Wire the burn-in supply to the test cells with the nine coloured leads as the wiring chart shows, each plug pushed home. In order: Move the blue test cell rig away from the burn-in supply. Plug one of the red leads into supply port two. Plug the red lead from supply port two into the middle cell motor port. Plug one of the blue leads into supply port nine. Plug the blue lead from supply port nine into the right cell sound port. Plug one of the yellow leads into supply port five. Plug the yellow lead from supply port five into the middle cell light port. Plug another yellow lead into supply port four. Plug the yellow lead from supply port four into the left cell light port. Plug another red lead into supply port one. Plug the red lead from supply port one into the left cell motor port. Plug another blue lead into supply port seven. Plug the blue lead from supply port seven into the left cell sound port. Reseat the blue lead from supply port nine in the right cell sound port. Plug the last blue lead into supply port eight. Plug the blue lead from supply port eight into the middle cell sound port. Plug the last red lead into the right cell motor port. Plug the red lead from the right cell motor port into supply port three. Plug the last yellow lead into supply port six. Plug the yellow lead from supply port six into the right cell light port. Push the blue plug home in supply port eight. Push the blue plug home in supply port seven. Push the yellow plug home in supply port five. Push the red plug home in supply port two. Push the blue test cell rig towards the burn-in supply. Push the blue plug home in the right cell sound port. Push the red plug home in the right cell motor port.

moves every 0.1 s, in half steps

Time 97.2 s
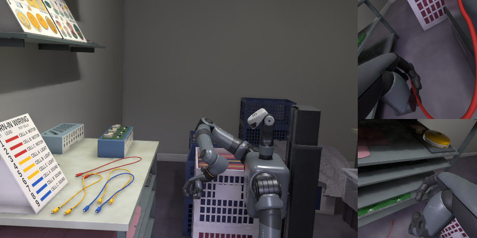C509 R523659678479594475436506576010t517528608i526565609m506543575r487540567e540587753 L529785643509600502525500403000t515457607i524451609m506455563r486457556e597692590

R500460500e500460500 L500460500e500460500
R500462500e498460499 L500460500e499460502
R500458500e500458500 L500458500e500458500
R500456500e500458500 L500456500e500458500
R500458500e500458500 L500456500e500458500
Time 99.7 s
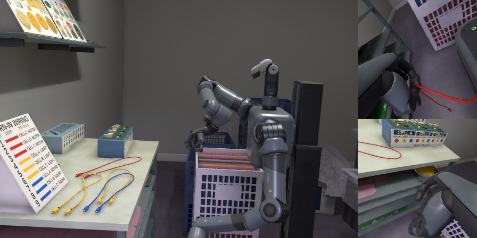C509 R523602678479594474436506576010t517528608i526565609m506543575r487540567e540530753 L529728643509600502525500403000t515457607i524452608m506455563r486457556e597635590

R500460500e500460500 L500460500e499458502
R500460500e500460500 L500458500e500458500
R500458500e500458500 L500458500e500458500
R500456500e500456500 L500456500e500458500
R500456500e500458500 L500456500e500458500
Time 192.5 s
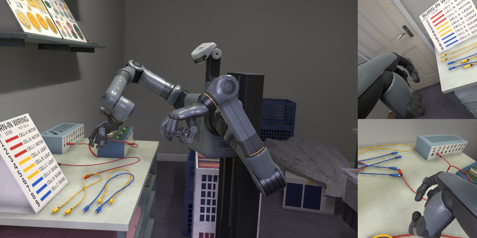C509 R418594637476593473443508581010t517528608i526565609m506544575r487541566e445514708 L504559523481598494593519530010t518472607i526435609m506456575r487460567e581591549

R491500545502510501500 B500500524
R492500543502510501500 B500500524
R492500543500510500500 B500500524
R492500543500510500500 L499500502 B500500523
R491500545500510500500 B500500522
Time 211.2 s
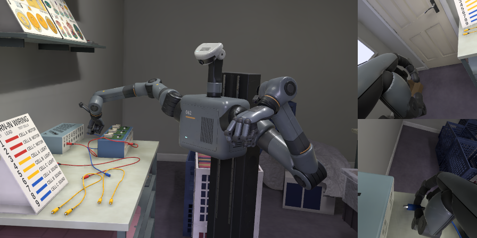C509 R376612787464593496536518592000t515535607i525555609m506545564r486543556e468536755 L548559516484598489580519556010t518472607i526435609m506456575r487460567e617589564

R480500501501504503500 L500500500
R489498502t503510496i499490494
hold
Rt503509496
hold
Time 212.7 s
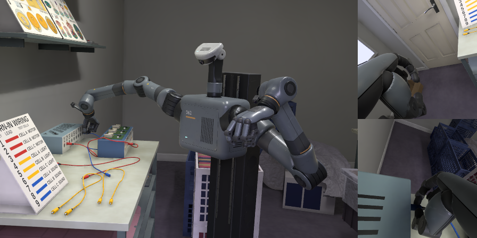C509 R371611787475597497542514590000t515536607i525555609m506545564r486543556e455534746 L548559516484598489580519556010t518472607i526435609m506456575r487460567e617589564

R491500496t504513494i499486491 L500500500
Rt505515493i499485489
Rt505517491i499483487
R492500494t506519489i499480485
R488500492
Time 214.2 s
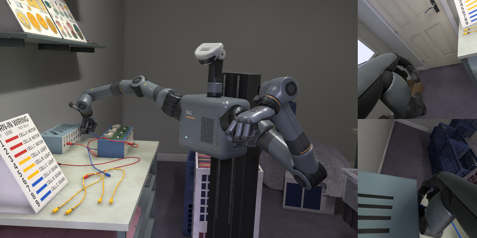C509 R368611787474597497542514590000t512538606i525557610m506545564r486543556e452534744 L549559516484598489580519556010t518472607i526435609m506456575r487460567e617589564

R497502498t500497500i500501500 L494500498
Rt500496500i500501499 L496500499
Rt500496500i500502499
R501500498i500502499 L500500500
hold
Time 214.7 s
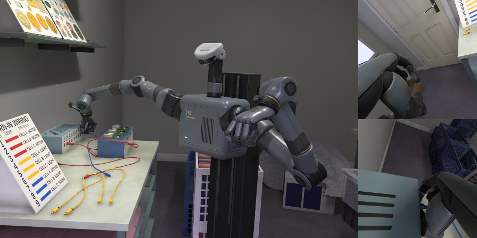C509 R368611786474597497541514590003t512534606i525561610m506545564r486543556e452534744 L548559516484598489580519557010t518472607i526435609m506456575r487460567e618589564

Ri500501500
R502498501
R502486501i500499500
R506474499498500499500t502497501i500502500m500499505r500499504e511492505
R523474499t504495501i500504500m500499507r500498506e528488519
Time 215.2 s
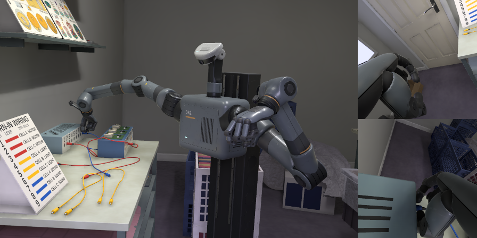C509 R369608787474597496542515590004t512533606i525561610m506544565r487542557e453533745 L548559516484598489580519556010t518472607i526435609m506456575r487460567e617589564

R543480501t504495501m500499508r500497507e551490532
R559482499t503497501m500500506r500499506
R568484500500502500500i500500499m500500504r500500504
R560486500t501499500
R544488499m500500502r500500502 L503500499
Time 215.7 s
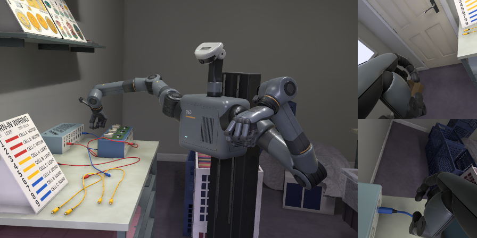C509 R384602787474596497542514590010t516528608i526565609m506543574r487540566e470531754 L548559516484598489580519556010t518472607i526435609m506456575r487460567e617589564

R521494497
R507500497
hold
hold
L500500500
hold
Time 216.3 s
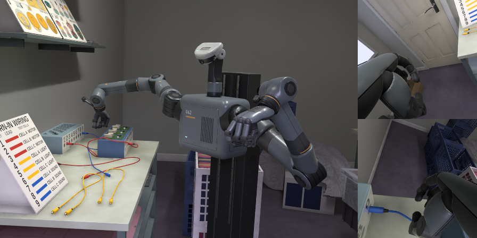C509 R387602786474597497542514590010t517528607i526565609m506543575r487540567e473530755 L548559516484598489580519556010t518472607i526435609m506456575r487460567e617589564

R502500501
R502500504 L497500501
hold
R502500501
hold
hold
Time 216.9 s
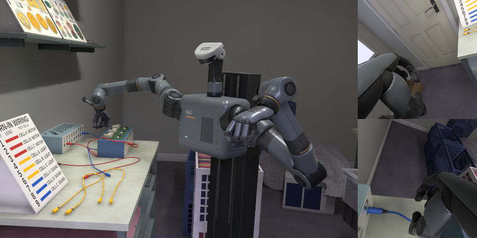C509 R387602787474597497542514590010t517528607i526565609m506543575r487540567e474530755 L548559516484598489580519556010t518472607i526435609m506456575r487460567e617589564

R496472492500494500500
R490444479500488500500
R480432455500474500500
R468430430502460501500e512500503
R463440412502452501500
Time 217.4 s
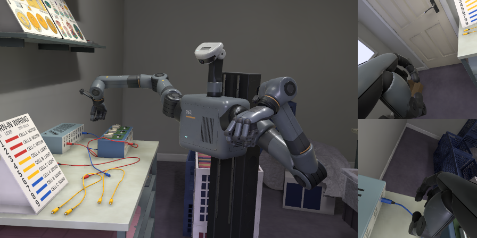C509 R383588777475597492524514596010t517528607i526565609m506543575r487540567e477529756 L548559516484598489580519556010t518472607i526435609m506456575r487460567e617589564

R466456404501448503500
R471468400501448503500
R477474399501448503500e503504502
R482480395501448503500e501508503
R487486392501448503500e501508503
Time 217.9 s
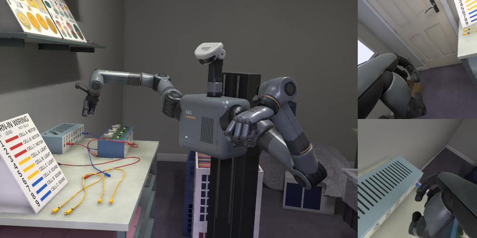C509 R376579749479596482475512596010t517528607i526565609m506543575r487540567e478529756 L548559516484598489580519556010t518472607i526435609m506456575r487460567e617589564

R494490389501448503500
R500492386499448502500
R507496384499448502500
R514500381498448503500e493510500
R521504381498448503500
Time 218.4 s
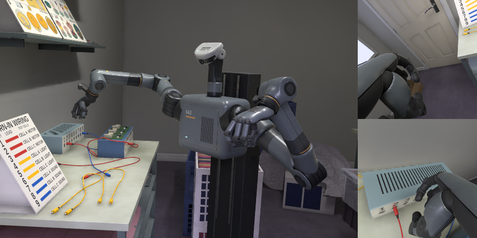C509 R377578717488596475432510572010t517528607i526565609m506543575r487540567e477530756 L548559516484598489580519556010t518472607i526435609m506456575r487460567e617589564

R526504380498448503500
R534506380499450502500
R540512382497452501500e483504496
R543516387497452501500e481508496
R548516387496452502500e478504493
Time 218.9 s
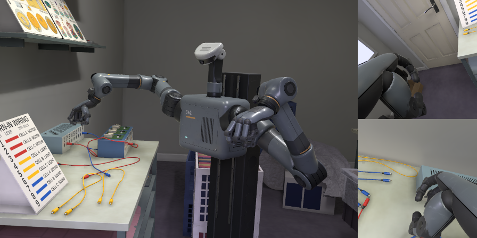C509 R388580685499596471406509533010t517528607i526565609m506543575r487540567e473531755 L548559516484598489580519556010t518472607i526435609m506456575r487460567e617589564

R551520390496454502500e473500489
R557524391499456502500
R561526394499458502500
R563530398497458501500
R565534401496460499500
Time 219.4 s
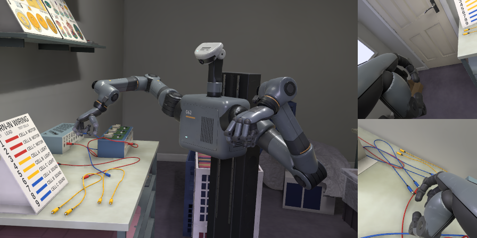C509 R404587655510595471401508492010t517528607i526565609m506543575r487540567e463530751 L548559516484598489580519556010t518472607i526435609m506456575r487460567e617589564

R568540404497462501500
R569548409497464501500
R569558414497464501500
R562570424497470501500
R553576437497476501500
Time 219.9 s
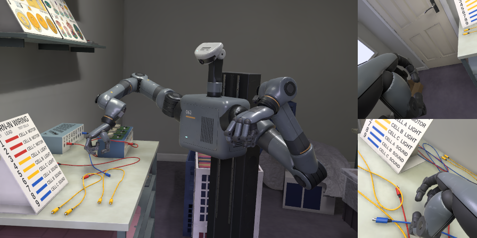C509 R423601632519595474409507459010t517528607i526565609m506543575r487540567e448529739 L548559516484598489580519556010t518472607i526435609m506456575r487460567e617589564

R537568457497484501500
R520554477
R507530493500498500500e485500480
hold
R500498500
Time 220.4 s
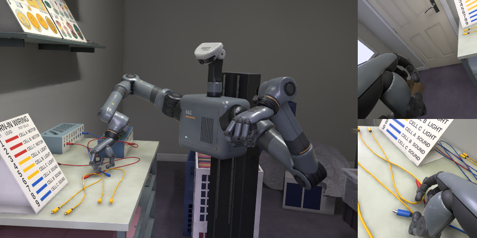C509 R429613626521595475412507452010t517528607i526565609m506543575r487540567e440530731 L548559516484598489580519556010t518472607i526435609m506456575r487460567e617589564

hold
R501502498t501502500i500498500
R512510496500498500500i500499500m500500499r500500499
R523516494500496500500t501504499i500497499m500500497r500500497
R521520495499496502500t500499500i500500501m500501500r500501500
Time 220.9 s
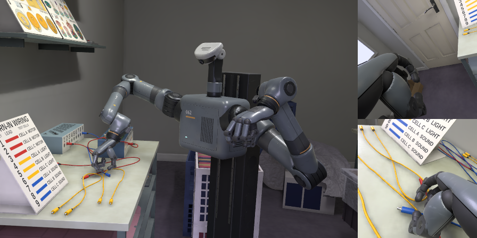C509 R432615625522594475413507451008t518529607i525563608m506543574r487540566e439531729 L548559516484598489580519556010t518472607i526435609m506456575r487460567e617589564

R512520496t500501500i500498500m500500499r500500499 L503500499
R507518497500498500500i500499501m500500502r500500502
R503514499t500501500i500499499m500500501r500500501
R499508502t500503499i500497498m500500498r500500499
R501504503t500501500i500500501m500500501r500500501
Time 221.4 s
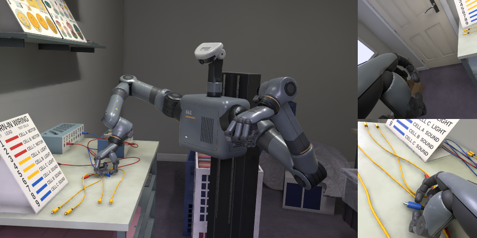C509 R433618624521595475414506450006t518531607i525562608m506544574r487540566e437532728 L548559516484598489580519556010t518472607i526435609m506456575r487460567e617589564

Rm500500501 L497500501
Rt500501501i500499502r500500501
Rt500504501i500496501
R500504500 L500498500
Rt500504500i500495500
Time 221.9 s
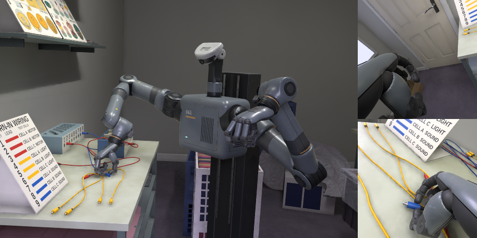C509 R433618624521595475414506450001t518534608i525559609m506544575r487540567e437532728 L548559516484598489580519556010t518472607i526435609m506456575r487460567e617589564

Rt500504500i500495500
Rt500501499i500498499m500500499
Rt501503498i500496498m500500497r500500497
Rt501504498i500496498
Rm500500497r500500497
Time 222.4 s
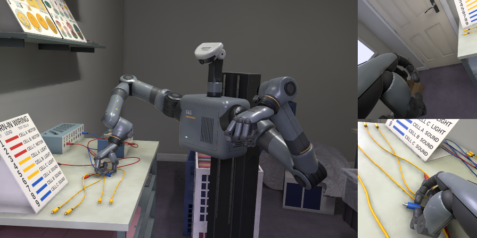C509 R433618624521595475414506450000t518535608i525557609m506544573r487541565e437532728 L548559516484598489580519556010t518472607i526435609m506456575r487460567e617589564

Rt500504498m500500497r500500497
Rm500500497r500500497
Rm500500497r500500497
hold
Rm500500497r500501497
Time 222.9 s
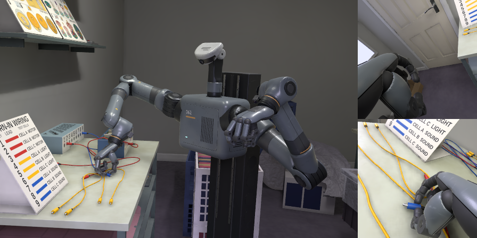C509 R433618624521595475414506450000t517536607i525557609m506544569r487541561e437532728 L548559516484598489580519556010t518472607i526435609m506456575r487460567e617589564

hold
hold
Rt501506497i499493496m500500499
Rt502511495i499489494r500501500
Rt502512494i499487493m500501498r500501499
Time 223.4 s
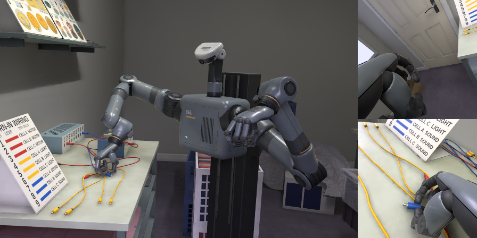C509 R433618624521595475414506450000t517536607i525557608m506544566r487542558e437532728 L548559516484598489580519556010t518472607i526435609m506456575r487460567e617589564

R502502501
R502494501m500501498
R502480501t503512494r500500499
R500458500500506500500t503510495i499489494m500500499
R498444499500514500500t502507497i499493496m500500499r500501499
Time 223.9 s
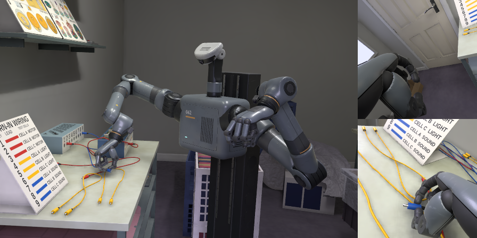C509 R433612624521595475412506453000t516536607i525556609m506545564r486542557e439531729 L548559516484598489580519556010t518472607i526435609m506456575r487460567e617589564

R496440495498530499500t502505498i499494497
R494444491498544499500t502506497
R495454489498550499500t502507497i499492496
R497464493498554499500t502509496i499491495 L501502498
R499472497498554499500t503510495i499490494e478484451
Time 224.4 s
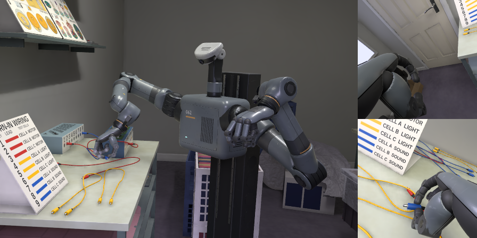C509 R432600623509594467400508494000t516536607i525556609m506545563r486543556e437528725 L548559516484598489580519556010t518472607i526435609m506456575r487460567e617589564

R501476498497554501500t503511494i499489493
R503480502497554501500t503513493i499488492 L499500502
R507484505498554499500
R509486504498554499500
R512490503500552500500t504512494
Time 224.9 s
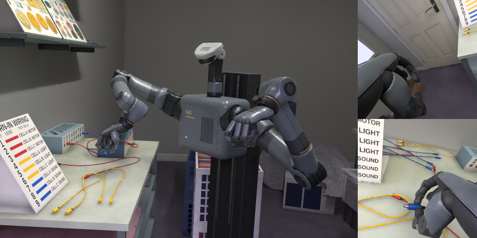C509 R433595624492593465410509542000t515537607i525556609m506545563r486543556e432525711 L548559516484598489580519556010t518472607i526435609m506456575r487460567e617589564

R511492502500544500500
R509496501500532500500
R506498502500518500500t504510495i499490494
Rt503506497i499493496
Rt503505498i499495497
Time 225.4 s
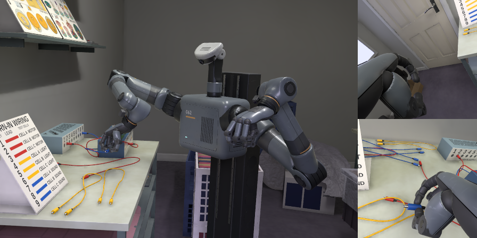C509 R434594624485593467420508560000t515536607i525556609m506545563r486543556e429525702 L548559516484598489580519556010t518472607i526435609m506456575r487460567e617589564

hold
hold
hold
L500498500
Re501492498 L500496500
